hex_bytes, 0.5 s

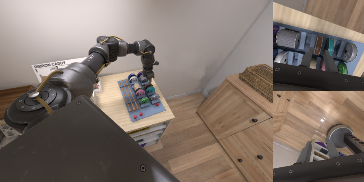R 572 394 -39, 0 100 0, -49 0 -87, 40. L 100 587 598, 13 99 4, 35 -1 -94, 32. Base. Head 40 50. Camera 707, 0 77 64, 100 0 0

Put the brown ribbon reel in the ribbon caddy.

800800800800800800A297F77FE8A681180180BB67800800800800800
